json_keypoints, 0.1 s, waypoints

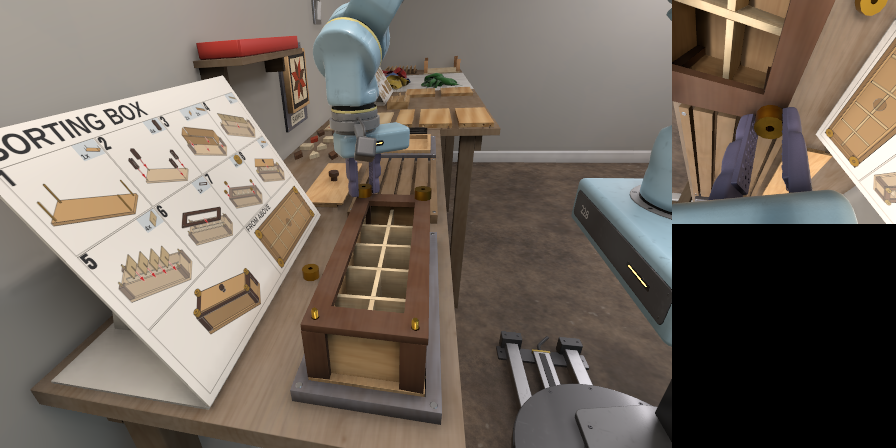R 543 56 87, 1 0 -100, 86 51 1, 22. Base. Camera 443 574 297, 23 -86 -46, -97 -22 -7
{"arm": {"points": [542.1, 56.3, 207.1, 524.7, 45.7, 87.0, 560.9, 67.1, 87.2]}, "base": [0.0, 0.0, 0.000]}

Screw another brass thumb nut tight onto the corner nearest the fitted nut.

{"arm": {"points": [543.7, 52.6, 204.1, 533.7, 53.3, 84.1, 553.7, 54.1, 84.1]}, "base": [0.0, -0.4, 0.000]}
